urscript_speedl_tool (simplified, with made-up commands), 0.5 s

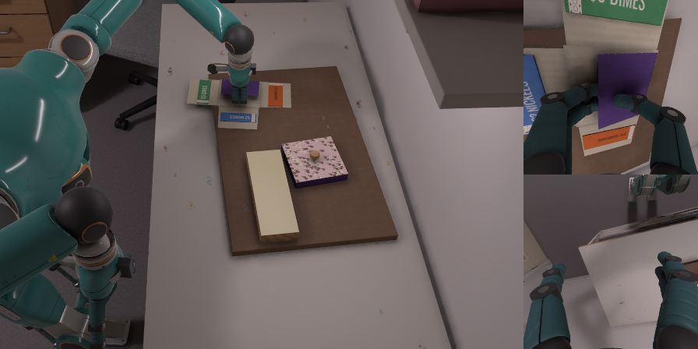R -204 841 465, 0 100 0, 10 0 100, 126, tips 0 -75 146, 12 74 147, -12 74 147. L -19 1081 1261, 1 96 28, 1 -28 96, 5, tips 0 12 126, 12 -10 133, -12 -10 134. Base. Camera 1106, 3 75 66, 100 -4 0

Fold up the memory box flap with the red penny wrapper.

right: speedl(in_tool([0.000, 0.000, 0.000, 0.00, 0.00, 0.00]), a=5)
right: rq_move(0)
right: set_thumb([0.000, 0.000, 0.000])
right: set_index([0.000, 0.000, 0.000])
right: set_middle([0.000, 0.000, 0.000])
left: speedl(in_tool([0.000, 0.017, -0.022, -0.11, -0.01, 0.03]), a=5)
left: rq_move(255)
left: set_thumb([0.000, -0.002, -0.002])
left: set_index([0.000, -0.002, 0.004])
left: set_middle([0.000, 0.000, 0.000])
set_base([0.000, 0.000, 0.000])
